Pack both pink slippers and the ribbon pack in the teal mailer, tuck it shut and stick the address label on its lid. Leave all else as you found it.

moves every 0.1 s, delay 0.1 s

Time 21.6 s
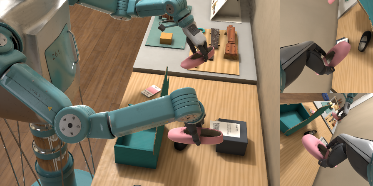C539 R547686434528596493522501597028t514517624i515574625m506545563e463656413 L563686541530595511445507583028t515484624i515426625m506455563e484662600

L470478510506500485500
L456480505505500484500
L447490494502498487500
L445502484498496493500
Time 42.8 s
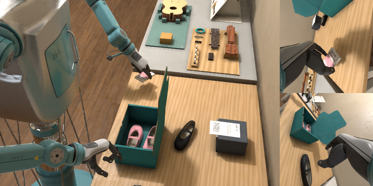C539 R482715428547588497565468569032t515514624i515579626m506543574e389649380 L509740588529591530428500569032t515486624i515420625m506457566e441654636

L499473474503508497500
L498472462503509498500
L498475453502509499500
L497479448501508499500
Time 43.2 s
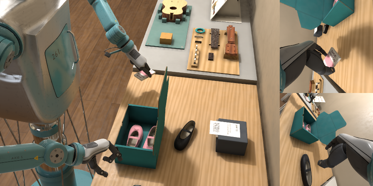C539 R482715428547588497565468569032t515514625i515579626m506543574e389649380 L509729575535588530436499577032t515486624i515420625m506457566e443653636

L497482446500508500500
L497485445500507501500
L498488444500507501500
L498491443499507500500
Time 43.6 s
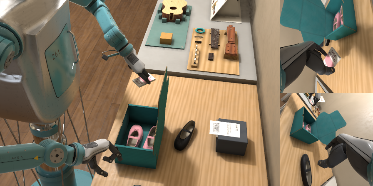C539 R482715428547588497565468569032t515514624i515579626m506543574e389649380 L508722552538588527445499583032t515486624i515420625m506457566e448665628

L497493443499507501500e521531460
L497494444499507501500
L497496443499507501500
L497499443499507501500
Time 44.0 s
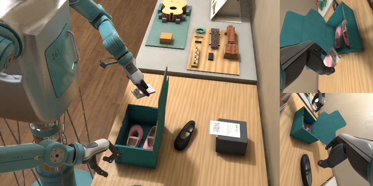C539 R482715428547588497565468569032t515514624i515579626m506543574e389649380 L507719528540589522454499589032t515486624i515420625m506457566e457679611

L497502444499508502500
L497505445499508502500
L497510449498509501500
L498515455498510501500
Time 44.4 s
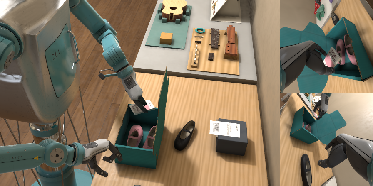C539 R482715428547588497565468569032t515514625i515579626m506543574e389649380 L506721504540590517464499593032t515486624i515420625m506457566e463687591

L498517469499509501500
L499516483499507500500
L499510494
L500504498
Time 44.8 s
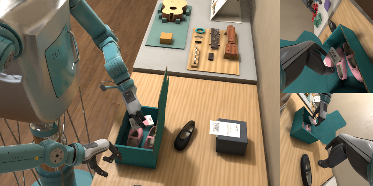C539 R482715428547588497565468569032t515514624i515579626m506543574e389649380 L505727493541591511475500597032t515486624i515420625m506457566e465689581

L500501500
hold
hold
L500509500
L499518500
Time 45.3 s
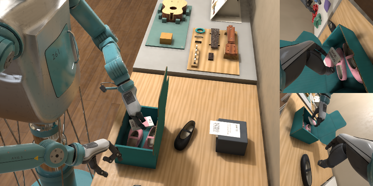C539 R482715428547588497565468569032t515514624i515579626m506543574e389649380 L505728493541591511475500597032t515486624i515420625m506457566e465689581

L499525500
L499528500t499494499m500499499
L500525500
L500520499
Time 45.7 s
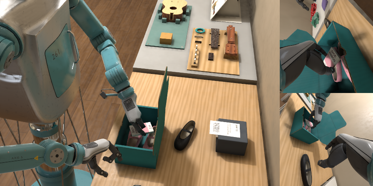C539 R482715428547588497565468569032t515514625i515579626m506543574e389649380 L505737493541591511475500597032t514486624i515420625m506456566e462691581

L500515500
L499513500t500495500i500504500
L499508500t500498500i500501500
Lt500501500i500499500
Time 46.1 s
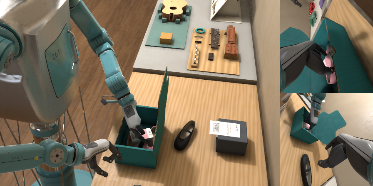C539 R482715428547588497565468569032t515514624i515579626m506543574e389649380 L505745493541591511475500597033t514486624i515420625m506456565e460692580

Lt500501500i500499500
Lt500502500i500498500
Lt500503500i500498500
Lt500506500i500495500m500500502
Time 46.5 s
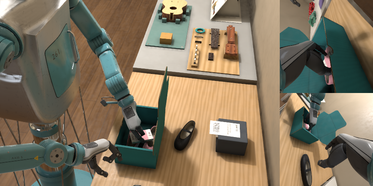C539 R482715428547588497565468569032t515514624i515579626m506543574e389649380 L505745492541591510475500597036t513487624i515418625m506456565e460692580

Lt501505500i500496500m500501505
Lm500500506
Lm500500506
Lt501501500m500500504
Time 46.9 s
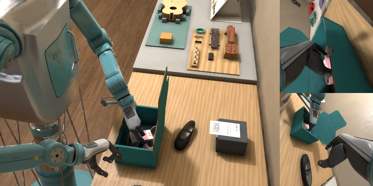C539 R482715428547588497565468569032t515514624i515579626m506543574e389649380 L505745492541591510475500597042t514492624i515414625m506456570e460692580

Lm500500503
hold
Lm500500501
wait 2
R506501501505502500500t500506500i501494500 L500488500e507496503
R512501501510505500500t500511500i501488500 L500474500
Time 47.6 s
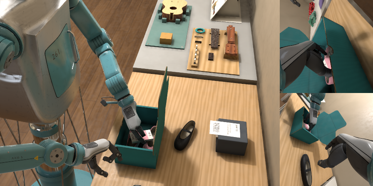C539 R482715428547588497565468569032t515514624i515579626m506543574e389649380 L505745492541591511475500597043t515493624i515414625m506456574e460692580

R518500501516508501500t500512500i500487500 L500461500
R521498501519510503500t500502499i500497499 L500454501498500501500t500497500i500503500
R524493502521511505500t500507498i500492498m500500499 L501448504493498504500t500492500i500509500
R524489502522511506500t500503500i500498500m500500501 L504445508487496508500t500488500i500512500
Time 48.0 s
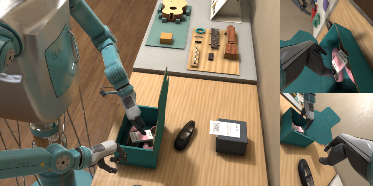C539 R489715429545589511572456553016t515525624i515568626m506543574e392653381 L504731492541591509475501597043t515493624i515414625m506456574e464689582

R524485501522510508500t500502501m500500501 L506443513482494511500t500489500i500512500
R523483501521510510500t500501501m500500501 L508443518480492512500t500490500i500512500
R523481501520509511500t500504499i501494499m500500499 L510444521480490512500t500491500i500507500
R521482502519509512500t500501500i500499500m500500499 L512446524481489512500t500491500i500505500
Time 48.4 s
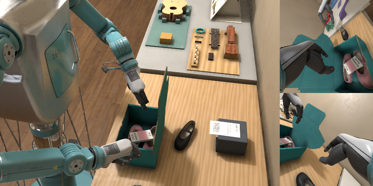C539 R499709431538587532584453527013t515527625i515566626m506543575e400653379 L506707497528596490466519592023t515481624i515428625m506456574e467685591

R520481502519509513500 L514447526481487512500t500501500
R519483504518509515500 L516450527482486513500t501496499i501509499m500500499
R519485505517509516500 L517455525483485514500t500497500i500502500m500500501
R517490507516509516500 L518460523483485514500t500494499i500504499m500500499
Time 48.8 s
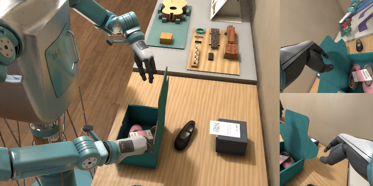C539 R507701433527581551594466504011t515528624i516564626m506543574e408650378 L511685507515593468445535576015t515476624i516434625m506456574e467679602

R515497509514509516500 L518468519484484514500t500500501i499498500m500500501
R512503510511510516500 L518476515485484515500t500500501
R509506509508508514500 L517486509486484516500
R505507507505506510500 L516494503486484516500t500499500
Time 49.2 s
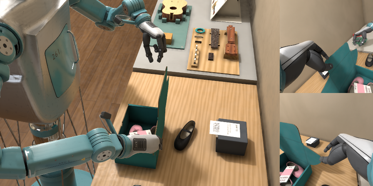C539 R512699437516575565599491486011t515528624i516565626m506543574e415655381 L518670514505586448423536552011t515472625i515436625m506456574e467677605

R502505504502503505500 L515503496486484516500
L513510491487485515500
L509512490490489512500
L506510491494492508500
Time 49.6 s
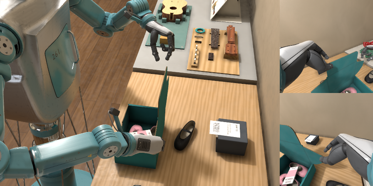C539 R514701439513573567598501480011t515528624i516565626m506543574e417658383 L524670513500574433407524527010t515471625i515435625m506456575e464683599

L503505495497496504500
hold
L500501500
L500501500500500500500
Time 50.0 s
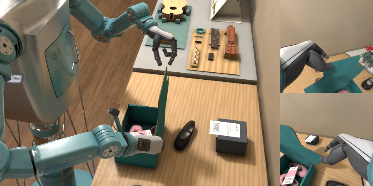C539 R514701439513573567598501480011t515528624i516565626m506543574e417658383 L526672510499569428403518519010t515471625i515435625m506456575e463686595

hold
R501503503 L500503497
R503509508 L500508492
R503513511 L500512488
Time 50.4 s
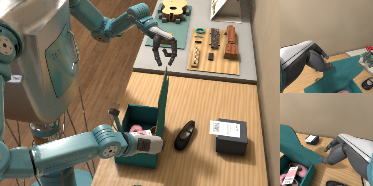C539 R514701439513573567598501480011t515528624i516565626m506543574e417658383 L526673510499569428403518518010t515471625i515435625m506456575e463686595

R503514512 L500512486
R502512511 L500511488
R501510509 L500509490
R501506506t500505500i500495500 L500506494t500494500i500503501
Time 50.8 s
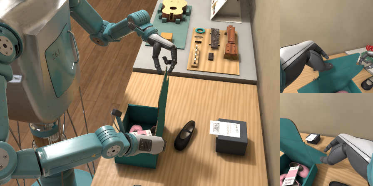C539 R515707444513573567598501481011t515528624i516565626m506543574e419663386 L526678505499570428403518519010t515471625i515435625m506456575e462688591

R501503503
Rt500505500i500494500 Lt500494500i501505500
Rt500505500i501494500 Lt500494500i501507500
Rt500505500i501494500 Lt500495500i501507500
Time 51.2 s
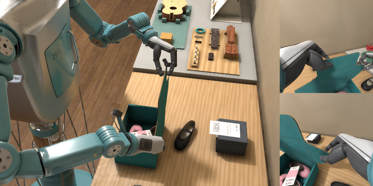C539 R515708446513573567598501481005t515532625i516560626m506543574e420665387 L526679503500569428403519518004t515466625i515438626m506456573e461689590

Rt500505500i501494500 Lt500495500i501506500
Rt500505500i501494500 Lt500494499i501507499
Rt499505500 Lt500498499i500503499m500500501
Rt499502500i500497499 L498503499500500499500t500494497i501507497m500500499
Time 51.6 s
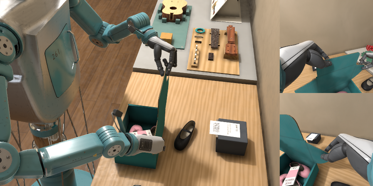C539 R515708446513573567598501481000t516538625i517554626m506543574e420664387 L526679503500570428403519519000t515461625i517446626m506456573e461689590

Rt500505498i500494498 L496503500499500496500t501489496i502510496m500500497
Rt501510496i501491497m500500497 L491503501498500491500t501488496i502511496m500500497
Rt502514495i502489496 L486504502497500486500m500500497
Rm500500497 L482507503496500481500m500500497
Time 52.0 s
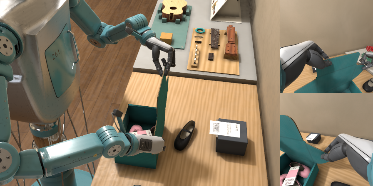C539 R515708446513573567598501481000t515537625i517551625m506543573e420664387 L524679504504569427405525518000t516460624i517447625m506456571e458690591

Rm500500497 L480510503495500477500m500500497
Rm500500497 L479514504495500475500i502512495m500500497
Ri501492497m500500497 L479518503495500474500
L481523503495500473500t499492497m500500497
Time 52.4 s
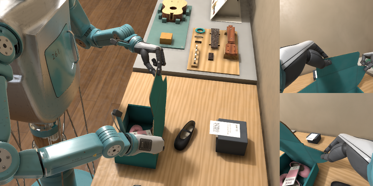C539 R515708446513573567598501481000t515537625i517550625m506543569e420664387 L517681505525559423418555515000t517458624i517446626m506456567e441694596

Rm500500497 L484529502495500472500
L487532502496500472500
L490531501495500473500t500492497m500500498
R498500500500501500500m500501497 L493529501495500474500
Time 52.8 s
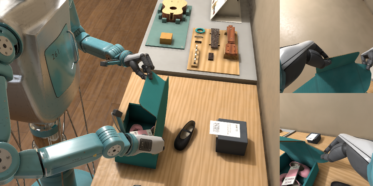C539 R515708446513573567598501480000t515537625i517550625m506543566e420665387 L511688506545538419447584510000t517458623i517445626m507455564e427694598

R496500501500505500500e495501499 L496527500496500476500
R493500503500509501500 L499524500496500478500
R490500504500514501500 L502520499497500481500
R488500506500518500500 L503516499498500485500
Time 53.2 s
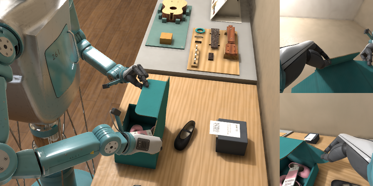C539 R514708446517573566597501474000t515537625i517550625m506544563e418665387 L509697506555514417479598503000t516459624i517445626m507455563e429697593

R486500508500521499500 L502511499499500491500
R485500511500522500500 L501505499
R486500513500520500500 L501499499501500503500t503490496i502512496
R487500514500518500500 L500492500502500510500
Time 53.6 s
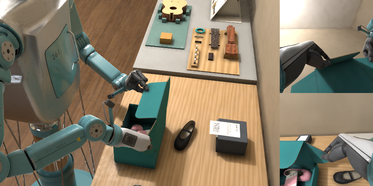C539 R509708448535574558585501448000t515537625i517550625m506544563e409676394 L509701506556504417494600501000t515459624i517446625m507455563e433698588

R487500516500517500500 L499486500503500516500
R488499517500515500500 L500482499504500520500
R491499518501511500500 L502480499505500523500
R494499518501508500500 L504479499505500524500
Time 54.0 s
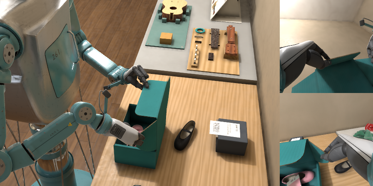C539 R504708453548574548570501429000t516537625i517550625m506544563e404688407 L509696506554518418475597504000t516459624i518446626m507455563e428696594

R495500517500505500500 L505480498505500523500
R496500515500504500500 L505483498504500520500
R498500513 L505487498503500515500
R499500511501501500500t499507498i501495499 L504492498502500510500t503489496i500510496
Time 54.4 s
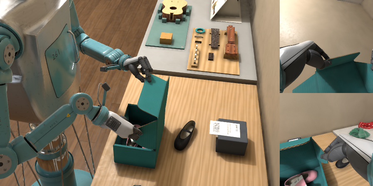C539 R502708458553574543562501422000t518537625i517551625m506544563e404693416 L511689506545539420446583510000t516459624i518447626m507455563e427694598

R499500510500501500500t499500500i500499500
R498500513500502500500t499499500i500499500
R497501518501502500500t499498500i500499500e503506516
R498501522501503500500t498498500i500499500e505507520
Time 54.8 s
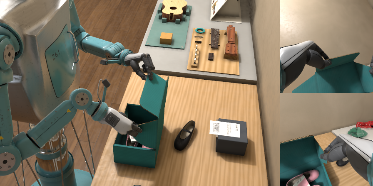C539 R501708462555574540559500419000t519536625i516555626m506544563e404695421 L512687506541544420439578512000t516459624i516446625m507455563e428694598

R499501523500504501500t498498500i500499500
R501501522500504501500t497494499i499509500m500499504
R502502519500503500500t496488498i499514498 L500501499
R501502515500502500500t496483497i500518495m500498505
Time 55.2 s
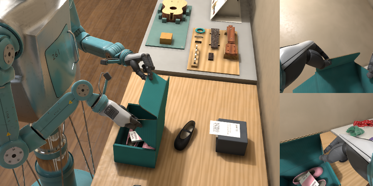C539 R501708470557574537554501416007t518530626i515560628m506544564e406698431 L512687506541544420439578512000t516459624i516446625m507455563e428694598

R501501508t497488499i500519494m500500506
R500500499t499497500i500515495
R497500491501497500500t500504501i500508498m500501505 Lt503492498i501506498
R495500483501495500500t501506501i501501500 Lt502495499i501503499m500500501
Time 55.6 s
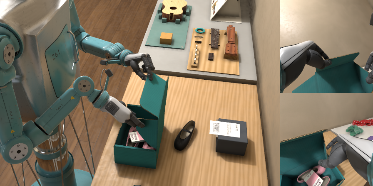C539 R501708473558574535552500415031t514516624i514581622m506543571e407699435 L512687506541544420439578512000t516459624i516446625m507455563e428694598

R496500477500493500500i501497501m500500502e492490467 Lm500500502
R500501474500493500500i501494502e494488464 L501499499500500502500t501498499i500502499m500500501
R504500473500494500500i500492503e497487467 L503497499501500504500t500500499i500501500m500500499
R504496474500495500500i500491503e498486470 L503496500501500505500t500501500i499500500
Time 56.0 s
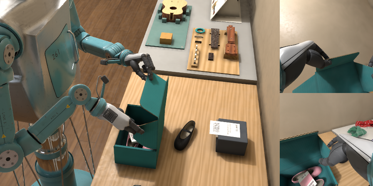C539 R500708465554573541559501419026t515522625i515581623m506543574e404696423 L512687506541545420438578512000t516460624i517445626m507455564e428694598

R501489476500495500500i500493502 L501497501t500502500i500499500
R498485477500494498500t500504500i500498501 L498496505t500502500i500498499
R498484478499492495500t500505500i500495500 L494493513t500503500i500497500
R499486480498490489500i500493500 L492489522501503501500t500504500i499495500m500500501
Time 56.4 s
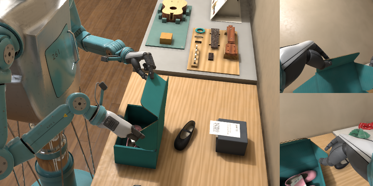C539 R501704454552573545565500424021t515523625i515573626m506543574e402689410 L512686506539547421435575512000t516462624i516444626m507455563e429694599

R500486483496488483500t500503500 L492486530502507503500t500508500i499492500m500500502
R499487488495486480500t500503499i500497499 L499489537504510509500t499507500i499493500m500501507
R498486494495485479500t500508498i500494498m500500499 L510495543505510516500m500501505
R496484500494485479500t500501500i500498500m500500501 L520502544506506520500m500503505
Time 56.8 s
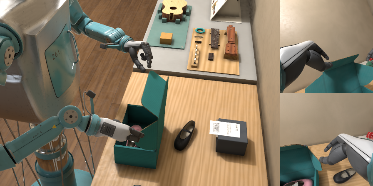C539 R501698447558563551575482437013t516528625i515567626m506543574e393680399 L509681518529552419432570520007t516469624i515437625m507456565e433682617

R495482507492485478500 L528511540506500523500t500502501m500502504
R493480515490485479500m500500501 L533517533506496524500
R492478524488485480500 L535522527506493524500t500501500
R494477534487486481500 L534525520507491524500m500499502
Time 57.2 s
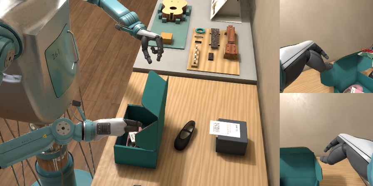C539 R499690450563551558577452458010t515529624i515565626m506543574e385678400 L519685535508563423414543527010t515472625i515435626m507458571e450655634

R498479542487488483500 L530528511508492523500e526496490
R503485542488490487500 L522527502507494519500
R508494532491494492500 L514522495506496514500m499499501
R509500520495497495500 L507516493505498509500
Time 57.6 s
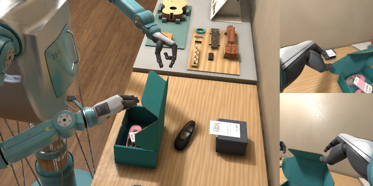C539 R497682466565547560568429483011t515529625i515565626m506543574e389683404 L530697541494571430402511519011t515472624i515435626m507458573e461651630

L502507495m500499501
R501500502 L500501499501500501500m500499501
L500499500
hold
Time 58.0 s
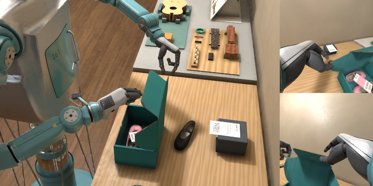C539 R500681471565547560565425488011t515529625i515565626m506543574e393685406 L532701539489573433402502518011t515472624i515435626m506457574e464654627

hold
hold
R508502504501500503500e515497492 L500506494500500501500
R516504507501499505500 L500511489500500502500
